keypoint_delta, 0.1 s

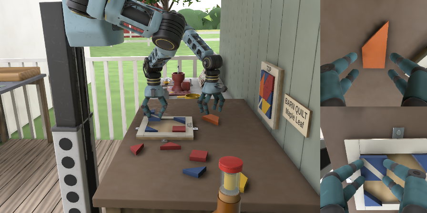R -33 393 1181, 0 100 0, 100 0 -8, 34, tips 18 -25 130, 19 25 130, -19 25 130, -19 -25 130. L 226 396 1231, 0 100 0, -85 0 -53, 59, tips 19 37 131, 19 -38 131, -19 -38 131, -19 37 131. Base. Camera 446, -1 29 96, 100 3 0

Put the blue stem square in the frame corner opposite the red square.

R500501501515501498485501501t500508498i500486496m500486496r500514496 L500503499500500501500500501t500500500i500500500m500500500r500500500 B500500500
